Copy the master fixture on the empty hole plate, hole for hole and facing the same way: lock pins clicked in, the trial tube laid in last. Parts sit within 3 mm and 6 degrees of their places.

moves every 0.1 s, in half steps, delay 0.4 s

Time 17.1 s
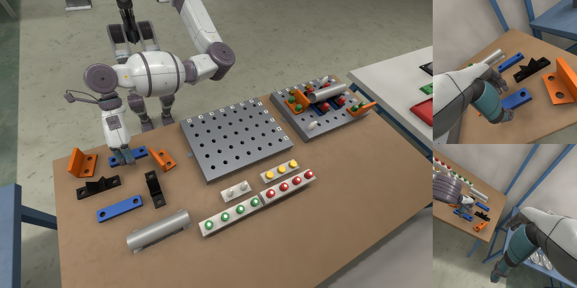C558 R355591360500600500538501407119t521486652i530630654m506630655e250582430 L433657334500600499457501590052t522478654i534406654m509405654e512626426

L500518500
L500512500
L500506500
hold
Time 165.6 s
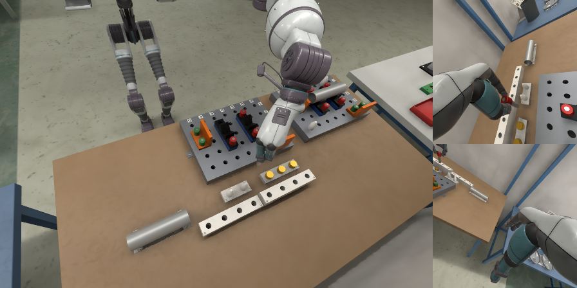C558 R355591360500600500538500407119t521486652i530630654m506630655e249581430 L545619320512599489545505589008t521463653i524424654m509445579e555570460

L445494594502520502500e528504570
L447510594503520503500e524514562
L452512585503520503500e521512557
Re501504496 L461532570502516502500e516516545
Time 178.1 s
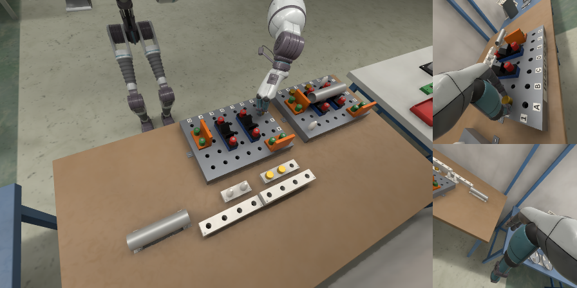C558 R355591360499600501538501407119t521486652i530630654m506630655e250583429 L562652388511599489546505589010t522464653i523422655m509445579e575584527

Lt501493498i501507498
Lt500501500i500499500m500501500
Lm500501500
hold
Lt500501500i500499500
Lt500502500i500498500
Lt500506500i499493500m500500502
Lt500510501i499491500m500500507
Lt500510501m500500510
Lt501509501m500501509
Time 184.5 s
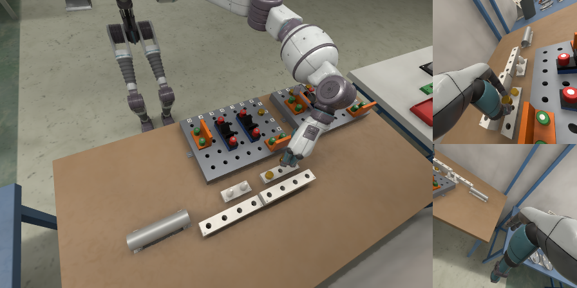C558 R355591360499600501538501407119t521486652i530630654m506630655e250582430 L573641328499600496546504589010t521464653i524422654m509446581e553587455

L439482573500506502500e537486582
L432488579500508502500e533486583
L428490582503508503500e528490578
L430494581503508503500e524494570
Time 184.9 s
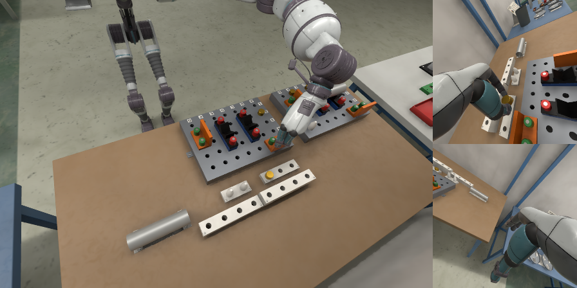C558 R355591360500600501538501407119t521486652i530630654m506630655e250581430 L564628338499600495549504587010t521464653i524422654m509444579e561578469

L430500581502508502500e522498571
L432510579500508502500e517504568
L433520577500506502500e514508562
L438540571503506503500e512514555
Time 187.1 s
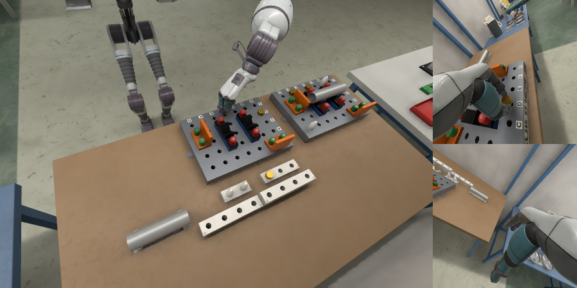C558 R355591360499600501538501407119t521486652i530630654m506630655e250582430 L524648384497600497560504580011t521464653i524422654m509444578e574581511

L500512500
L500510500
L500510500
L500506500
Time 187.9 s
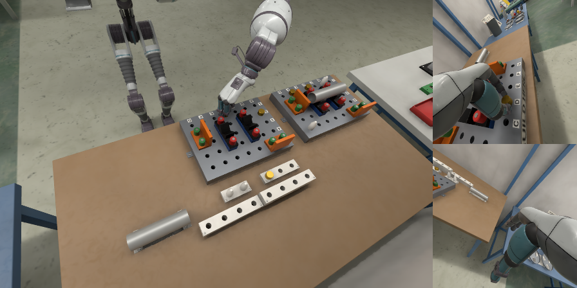C558 R355591360499600501538501407119t521486652i530630654m506630655e250582430 L524653383497600497560504580011t521464653i524422654m509444578e574583511

Lt500501500i500499500
L500502500
Lt500501500i500500499
Li500499500
Lt500504500i499496500
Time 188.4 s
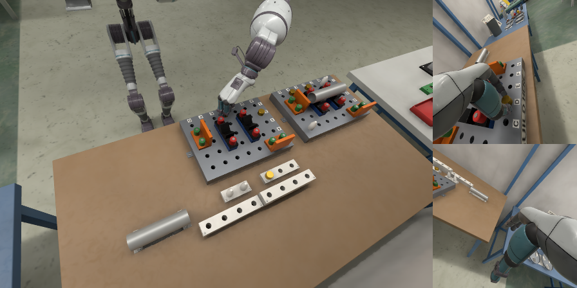C558 R355591360499600500538501407119t521486652i530630654m506630655e250582430 L524653384497600496560504580013t521466653i523421655m509444578e574583511

Lt500508500i499491500m500501506
Lt500509500m500502509
Lt500506500m500502509
Li500499500m499500507
Lm499500505
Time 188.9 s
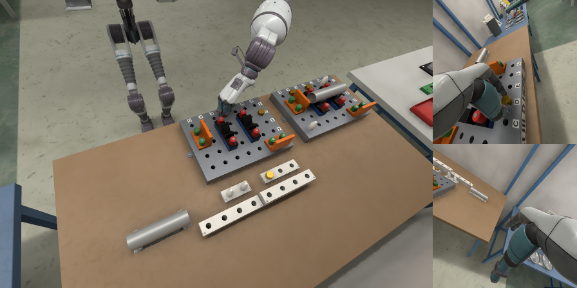C558 R355591360499600501538501407119t521486652i530630654m506630655e250582430 L524653383497600497560504580017t521468653i523418655m509444579e574583511

L500494500
L500484500m500500502
L502466498t500498500
L505442493e500478498
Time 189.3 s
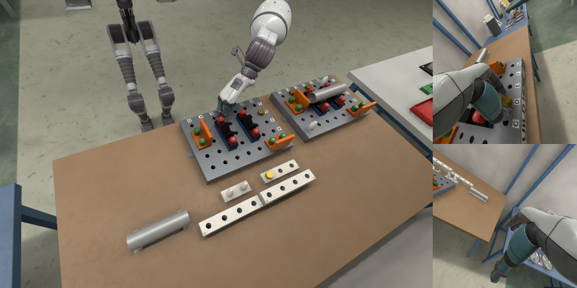C558 R355591360499600501538501407119t521486652i530630654m506630655e250582430 L524653383497600497560504580026t521475653i522411654m509446590e574583511

Re500500498 L511426483t500498500e498472490
L518424469500500498500e497472478
Re498496502 L528434451497500497500t500499500
L540456432
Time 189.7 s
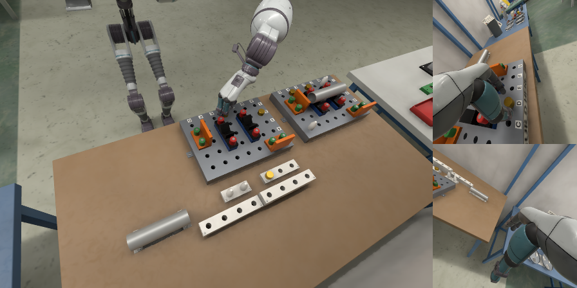C558 R355591360499600501538501407119t521486652i530630654m506630655e250582430 L524648383497600496560504580026t521475653i522411654m508446592e574582511

L548468415497500497500
L553488410497500495500
L555492408497500495500
L555498408497500495500e478502419
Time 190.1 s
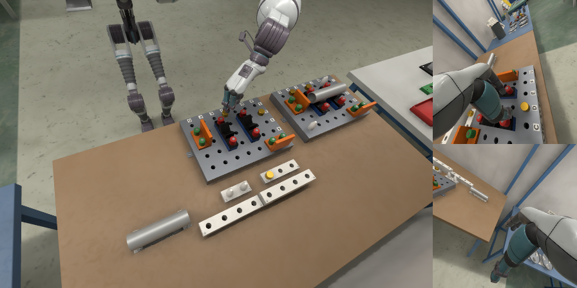C558 R355591360499600500538501407119t521486652i530630654m506630655e250583429 L529633375499600495561505579024t521473653i522411654m508446592e573577507

Re500498500 L553506408494498493500e474500422
L553518408494498493500e472510420
Re497488507 L551526410494500493500e467514419
L551546417496500493500e465528416
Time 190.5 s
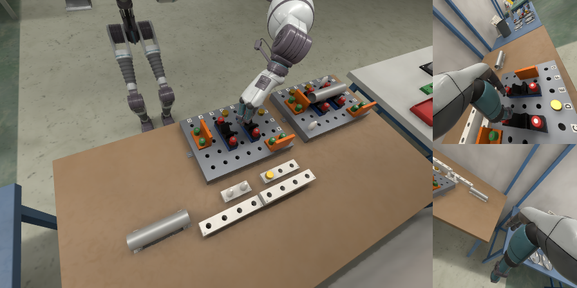C558 R355591360499600500538501407119t521486652i530630654m506630655e250582429 L540630357501600494561504579024t521473653i522411654m508446592e570576492

Re497490505 L550542415494498493500e460526421
L546556424497498495500e456534422
L540550432495500495500e455530428
L532554443497500495500
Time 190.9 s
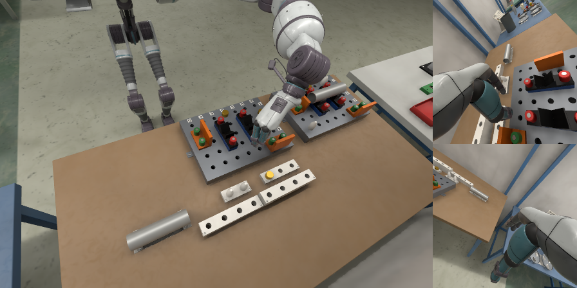C558 R355591360499600500538501407119t521486652i530630654m506630655e250583429 L552634338505600491561504579024t521473653i522411654m508446592e564579474

L525554457
L514556478
L506552492497498497500
L502542500
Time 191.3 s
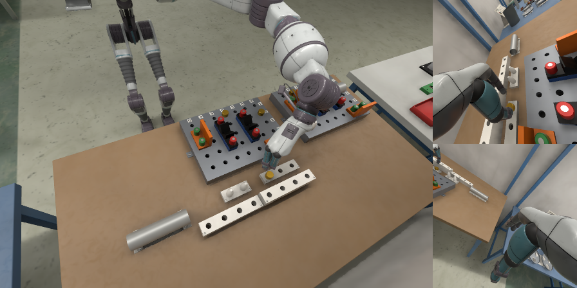C558 R355591360499600500538501407119t521486652i530630654m506630655e250582429 L561643323507599489561505579024t521473653i522411654m508446592e554585457

L500530502
L500520502
L500512500
hold
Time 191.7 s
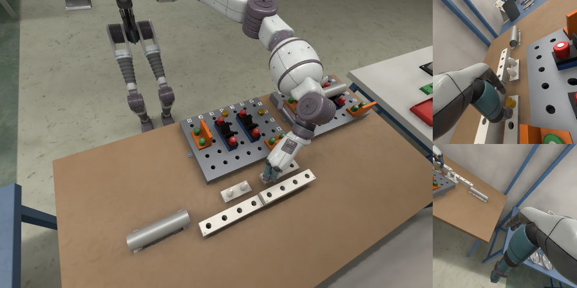C558 R355591360499600501538501407119t521486652i530630654m506630655e250582430 L564654318509599488560504580024t521473653i522411654m508446592e549592450

hold
L500500500
hold
Lt500498500i500502500
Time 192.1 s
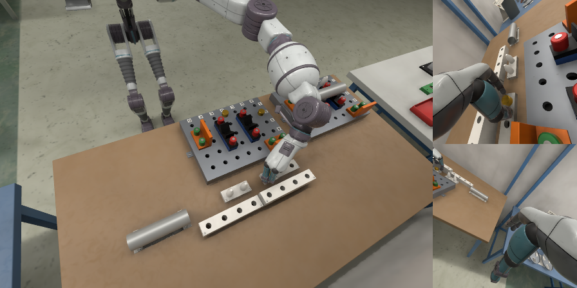C558 R355591360499600501538501407119t521486652i530630654m506630655e250582430 L564658318509599488560504580024t521473653i522411654m508446592e549594450

Lt500496500i500504500
hold
Lt500496500i500504500
Lt500497500i500504500
Lt500497500
Lt500497500i501504500
Lt500496500i501504500
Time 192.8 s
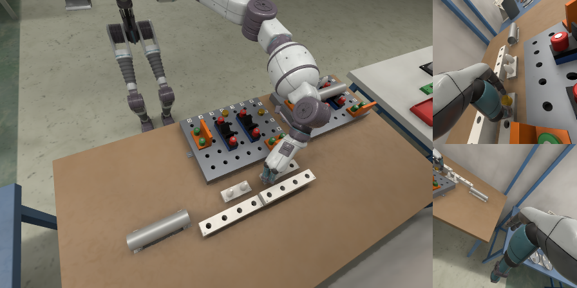C558 R355591360499600501538501407119t521486652i530630654m506630655e250582430 L564658318509599488560504580019t522470653i523414654m508446592e549594450

Li500504500
Lt500501500i499500500
Lt500495499i500505499m500500499
Lt501488497i502512497m500500496
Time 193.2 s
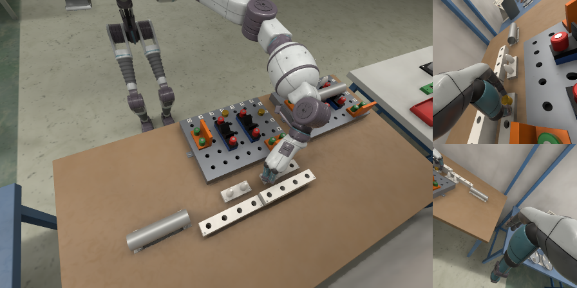C558 R355591360499600501538501407119t521486652i530630654m506630655e250582430 L564658318509599488560504580014t522466653i523418655m508446592e549594450

Lt501483495i503517495
Lm500500496
L500496500t501483496i502517495m500500496
L500488500m500500496
L500472500t502483496m500500496
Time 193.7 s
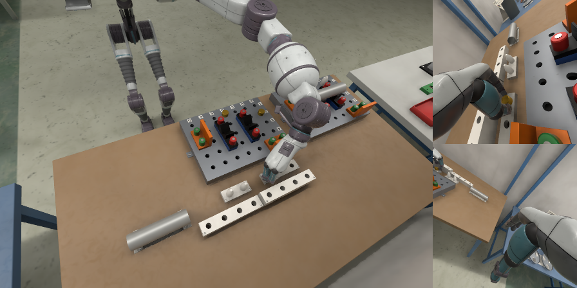C558 R355591360499600501538501407119t521486652i530630654m506630655e250582430 L564658318509599488560504580011t522464653i523420655m508446591e549594450

L498452502t503483495m500500496e507470505
L488438511500502500500e516460517
L467434528500506500500m500500497e529458538
L450436544500510500500
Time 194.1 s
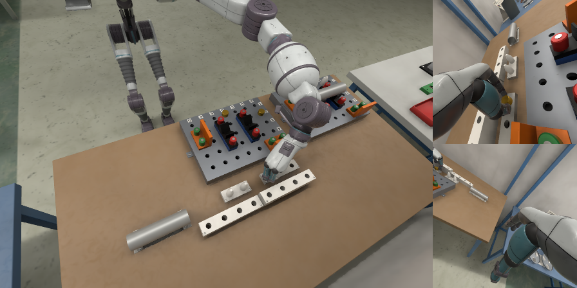C558 R355591360499600501538501407119t521486652i530630654m506630655e250582430 L564657318509599488560504580010t521464653i523421654m509446585e549594450

L439438557500510500500m500499498
L432446563502510500500
L430448563502512502500e532466558
L428452563500514502500e527466557
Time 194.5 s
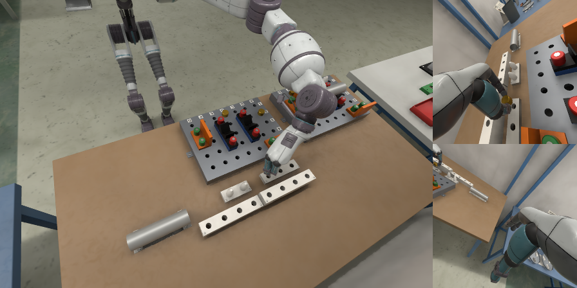C558 R355591360499600501538501407119t521486652i530630654m506630655e250582430 L561646321509599488562504579010t521463653i523421655m509446581e553587455

Re502502498 L427452566500514502500
L425458568500512502500
Re503510493 L424476571503512503500e519488547
L421480569503514503500e516482545
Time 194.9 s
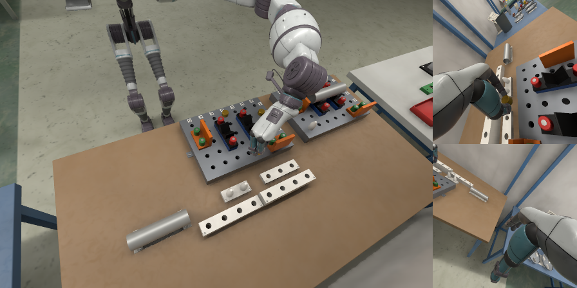C558 R355591360499600501538501407119t521486652i530630654m506630655e250582430 L547634333509599487567503574010t521463653i523421655m509445579e561580468

L420494571502514502500e516492544
L420504571502514502500e515498540
Re500498500 L422518571502514502500e512506536
L425526566500512502500e511510532
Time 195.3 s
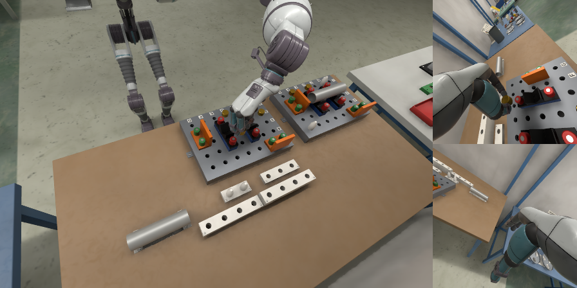C558 R355591360499600500538501407119t521486652i530630654m506630655e250582430 L531626347508599486574504568010t521463653i523421655m509445579e566575479

L434536560500512502500e510510526
Re500500500 L447550549502510502500
L464560531502506502500
L477564517500504502500
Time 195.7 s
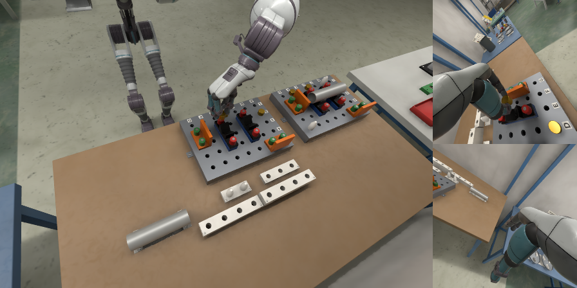C558 R355591360499600501538501407119t521486652i530630654m506630655e250583429 L514627362506599486580503560010t521463653i523421655m509445579e568574488

L489564513
L493544506
L497528503
L498516500
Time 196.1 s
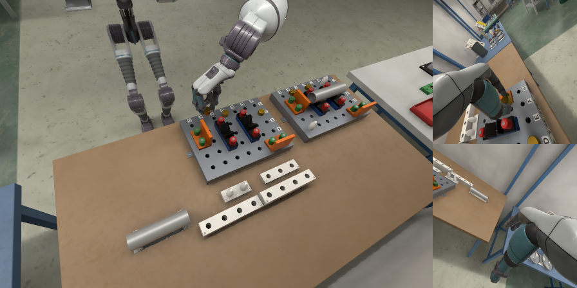C558 R355591360499600500538501407119t521486652i530630654m506630655e250582430 L503636371505599485583504555010t521463653i523421655m509445579e570576492

L500504500
hold
Lt504483495m500499499
hold
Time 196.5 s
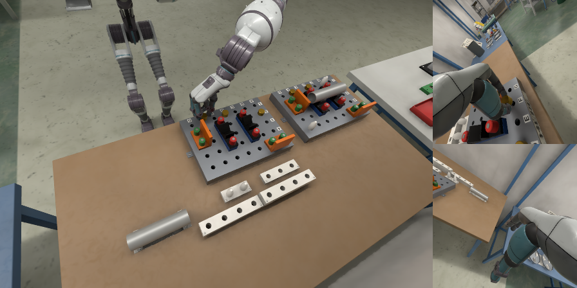C558 R355591360499600501538501407119t521486652i530630654m506630655e250582430 L501647373505599486584504554010t521463653i523421655m509445579e570581492

L500500500
L498504498502500502500
L498508498
L500510498
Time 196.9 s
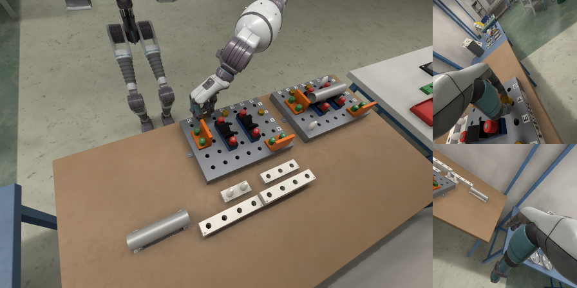C558 R355591360499600500538501407119t521486652i530630654m506630655e250582430 L501648373505599486584504554010t521463653i523421655m509444579e570581492

L500512500
L500512502
L500512502
L500512500
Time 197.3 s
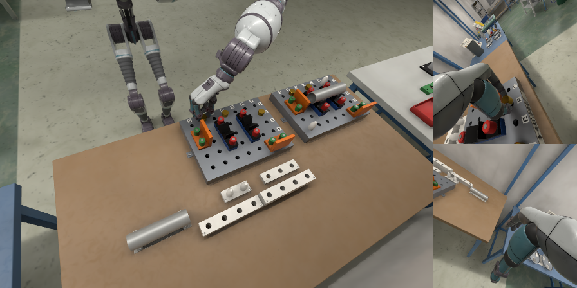C558 R355591360499600500538501407119t521486652i530630654m506630655e250582430 L500649373504599487584504554011t522463653i523421655m509444578e570582491

L498512500
L498508500
hold
hold
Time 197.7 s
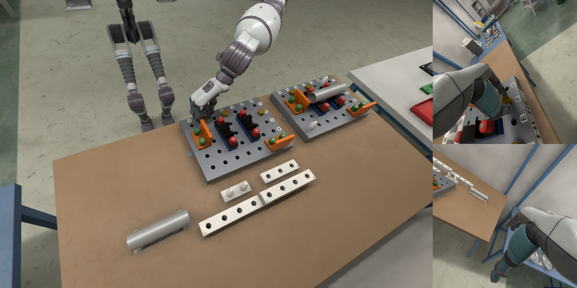C558 R355591360499600500538501407119t521486652i530630654m506630655e250582430 L501651373504599487584504554011t522464653i523421655m509444578e570583491

L500500500
hold
hold
hold
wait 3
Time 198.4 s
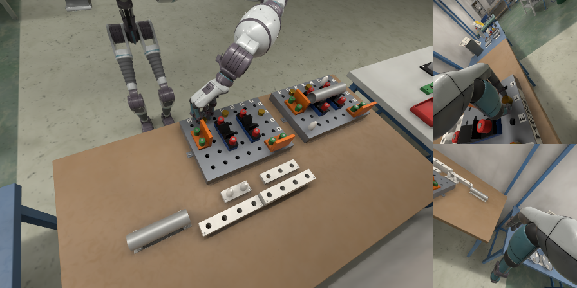C558 R355591360499600500538501407119t521486652i530630654m506630655e250582430 L501653373504599487584504554011t522464653i523421655m509444578e570584491

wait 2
Lt502489497i502510497
Lt500497499i500502499
L500500500t500501500i500499500
hold
Lt500501500
Li500499500
Lt500503500i499496500
Lt501507500i499492500m500501505
Lt500506500i499494500m500502509
Lt500503500m500502509
Lm500500507
Lm500500506
L500496500m500500503
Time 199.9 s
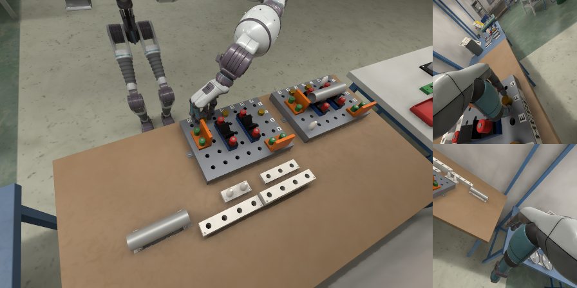C558 R355591360499600501538501407119t521486652i530630654m506630655e250582430 L501653373504599487584504554019t521469653i523415655m509444580e570584491

L500486500m500500502
L500470498
L503446495m500500501
L506424488502498502500e497468495
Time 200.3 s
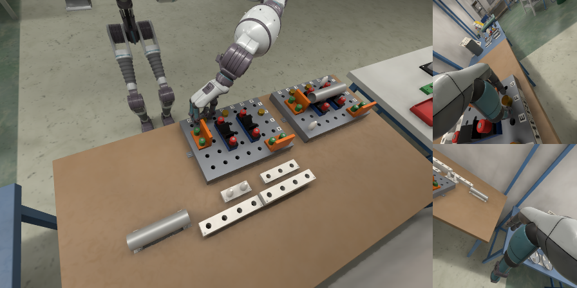C558 R355591360499600500538501407119t521486652i530630654m506630655e250582430 L501653373504599487584504554023t521472653i522412655m509446590e570584491

Re500500498 L510416481502496502500
L516424470502492502500
L529450448502488502500e489480468
L542464425502484502500e484482456
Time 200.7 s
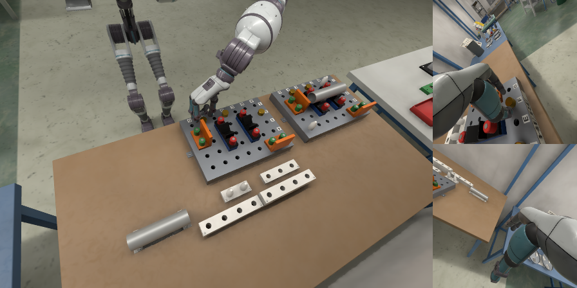C558 R355591360499600501538501407119t521486652i530630654m506630655e250582430 L501646373504599487584504554023t521472653i522412655m509446592e570582491

L550484411504480501500e479488445
L552492404505478503500e476496438
Re500500500 L553502400503478503500e472500432
L555512399502478502500e468502431
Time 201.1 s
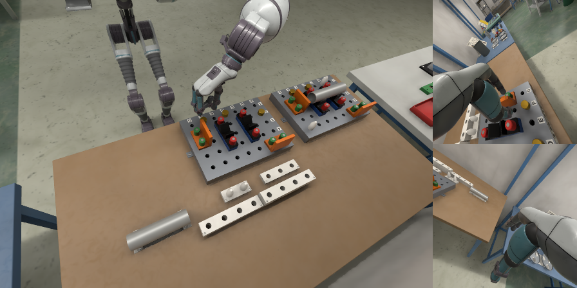C558 R355591361499600500538501407119t521486652i530630654m506630655e250582430 L504631366503599488581504559023t521472653i522412655m509446592e569576488

L556518401502478502500e466508430
Re500500500 L555530406502478502500e464516430
L555538406500480502500e460522431
L553540406500480502500e454522432
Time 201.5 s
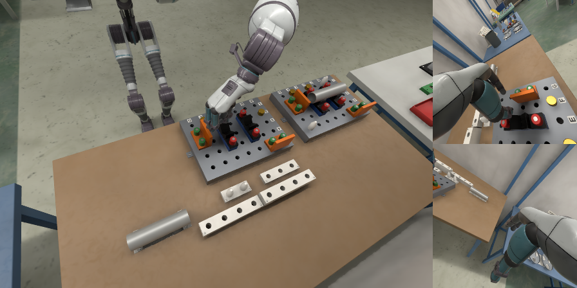C558 R355591360499600501538501407119t521486652i530630654m506630655e250583429 L515629347502600492571504570023t521472653i522412655m509446592e564575475

L548552415500480502500e452530431
L544552420500482500500
L540554432500484500500
L531558446500486500500
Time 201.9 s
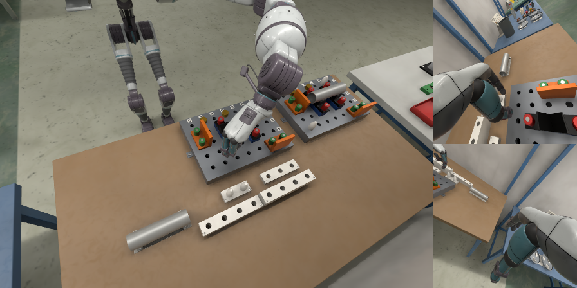C558 R355591360499600500538501407119t521486652i530630654m506630655e250582429 L527633327500600495560504580023t521472653i522412655m509446592e555578459

L519558467
L507556486
L503548497
L500536500e501512504
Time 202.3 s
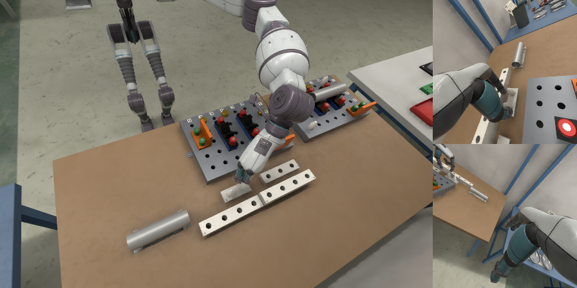C558 R355591360499600500538501407119t521486652i530630654m506630655e250581430 L537643311498600497549504587023t521472653i522412655m509446592e544585444

L500526500
L500516500
hold
L500502500
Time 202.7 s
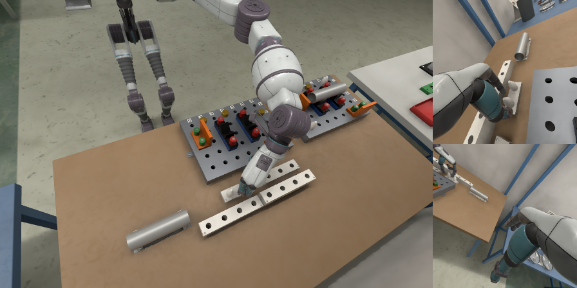C558 R355591360499600500538501407119t521486652i530630654m506630655e250581430 L539654306498600497546504588023t521472653i522412655m509446592e540592440

hold
hold
Lt500498500i500503500
Lt500496500i501505500
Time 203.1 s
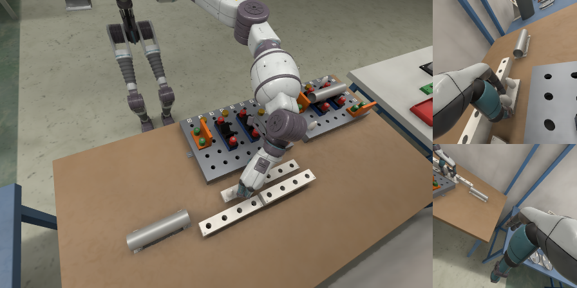C558 R355591360499600501538501407119t521486652i530630654m506630655e250582430 L539657306499600496546504588023t521472653i522412655m509446592e540593439

Lt500496500i501505500
Lt500496500i501505500
Lt500497500i500505500
Lt500497500i500505500
Lt499497500i500505500
Lt500496500i501505500
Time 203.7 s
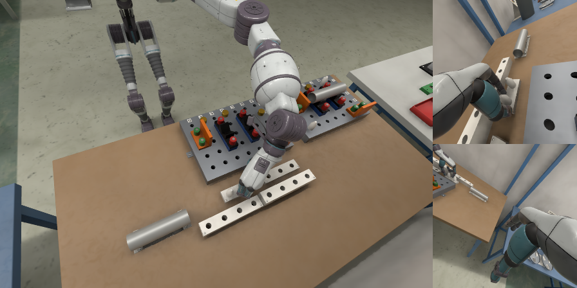C558 R355591360499600501538501407119t521486652i530630654m506630655e250582430 L539657306499600496546504588016t522468653i523417655m509446592e540593439

Lt500496500i501505500
Lt500497499i500504499
Lt501490497i502511496m500500497
Lt502483495i503517494m500501496
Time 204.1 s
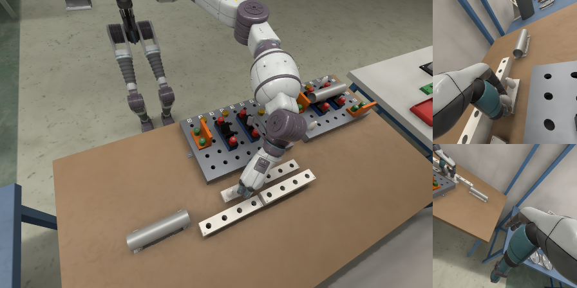C558 R355591360499600501538501407119t521486652i530630654m506630655e250582430 L539657306499600496546504588010t521465653i523422655m509446592e540593440

L500498500t502482495i503517494m500500496
L500488500t502482495i503517494m500500496
L500474502m500500496
L500456502i502517494m500500496
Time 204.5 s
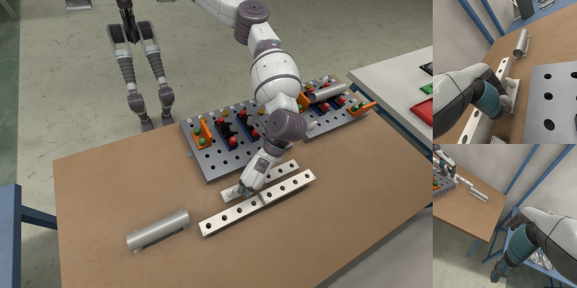C558 R355591360499600501538501407119t521486652i530630654m506630655e250582430 L539657306499600496546504588008t522464653i524425655m509446591e540593440

L501444512m500500496
L504438538e541458544
L509442566500502500500m500500496e561454570
L511442586500506502500
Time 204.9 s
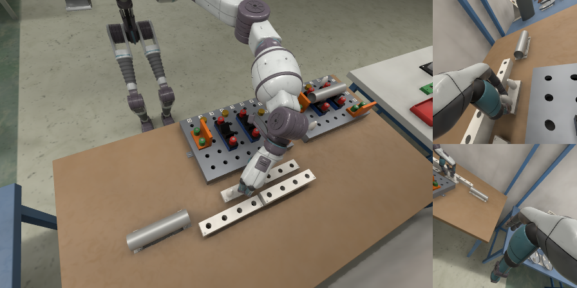C558 R355591360499600501538501407119t521486652i530630654m506630655e250582430 L539654306499600496546504588007t521463653i525425655m509446585e540592440

L509450596500506502500
L510454600500506502500m500498498
L511458602502506502500e555474596
L511462604502506502500e548476596
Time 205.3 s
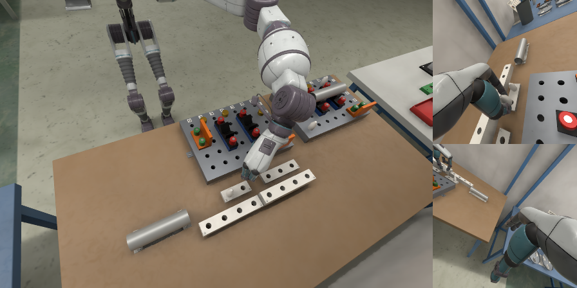C558 R355591360500600501538501407119t521486652i530630654m506630655e250582430 L540642315499600496547504588007t521463653i524425654m509446581e548584448

L509462605502506502500e543480599
L510464606502506502500e538488596
L512468606502508502500e533490593
L512480606503508503500e528500596
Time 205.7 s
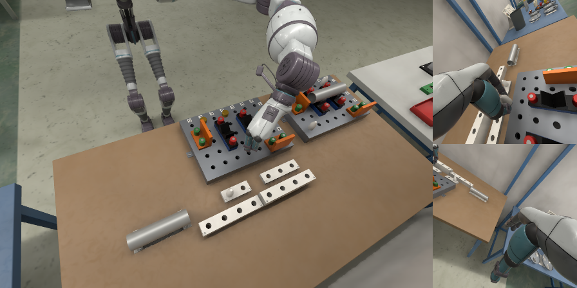C558 R355591360500600501538501407119t521486652i530630654m506630655e250582430 L542633336499600496551504586008t521463653i524425654m509444578e561578469

L510490606503506503500e526504599
L510502608502506502500e521510600
L511520604502506502500e517514595
L511540594502506502500
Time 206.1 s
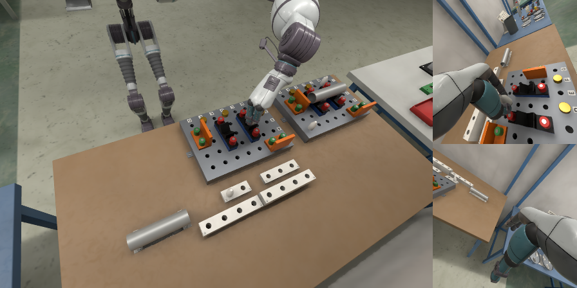C558 R355591360500600501538501407119t521486652i530630654m506630655e250582430 L543626358499600495555504584008t521463653i524425654m509444578e569575489

L508558580502506502500
L506568564
L505566548502504502500
L501556533
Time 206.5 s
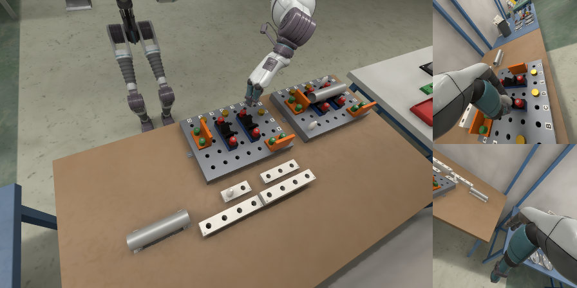C558 R355591361500600501538501407119t521486652i530630654m506630655e250582430 L545628380498600496558505582008t521463653i524425654m509444578e573577510

L501546520
L500532510
L501518504
L500508500
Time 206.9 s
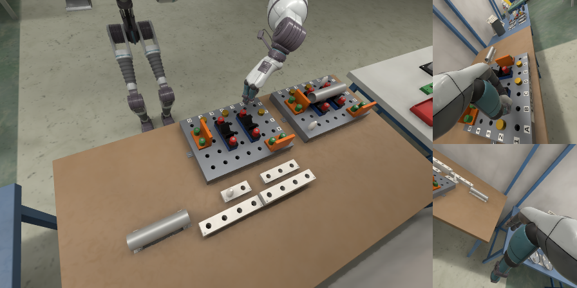C558 R355591360499600501538501407119t521486652i530630654m506630655e250582430 L546641393498600496560504580008t521463653i524425654m509444578e574582523

hold
hold
hold
L500502500
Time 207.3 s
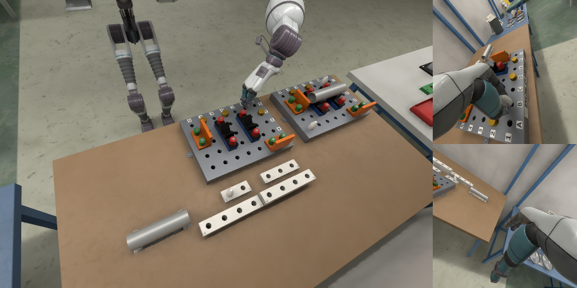C558 R355591360499600501538501407119t521486652i530630654m506630655e250582429 L546647395497600497560504580008t521463653i524425654m509444578e575584526

L500506498498500498500e500494500
L500510498
L500510498
L500514500
L500512500
L500512500
